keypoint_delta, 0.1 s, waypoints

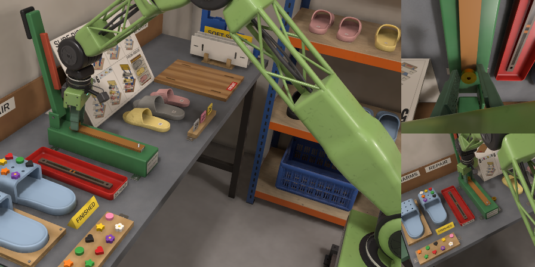R -293 762 1169, -9 100 1, -12 0 -99, 34. Camera 834, 5 54 84, 100 -10 0

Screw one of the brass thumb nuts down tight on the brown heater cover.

R499500507477500487527500493
